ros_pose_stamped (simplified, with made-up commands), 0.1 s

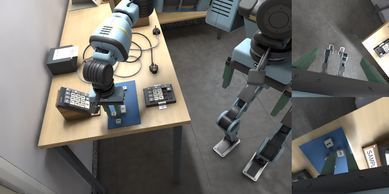R 611 -364 25, 0 0 -100, 70 -71 0, 26. L 432 13 271, 0 0 -100, 0 -100 0, 110. Base. Camera 787 105 663, -37 -52 -77, -73 68 -10
right_pose: {position: {x: 0.6109, y: -0.3639, z: 0.0251}, orientation: {x: 0.926, y: 0.378, z: 0.000, w: 0.000}}
right_gripper: {position: 0.0264}
left_pose: {position: {x: 0.4319, y: 0.0128, z: 0.2707}, orientation: {x: -1.000, y: 0.000, z: 0.000, w: 0.000}}
left_gripper: {position: 0.1100}
base: {forward: 0.0000, left: 0.0000, turn_left: 0.000}

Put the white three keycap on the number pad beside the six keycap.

right_pose: {position: {x: 0.6110, y: -0.3638, z: 0.0252}, orientation: {x: 0.926, y: 0.378, z: 0.000, w: 0.000}}
right_gripper: {position: 0.0004}
left_pose: {position: {x: 0.4320, y: 0.0127, z: 0.2706}, orientation: {x: -1.000, y: 0.000, z: 0.000, w: 0.000}}
base: {forward: -0.0001, left: -0.0001, turn_left: 0.000}
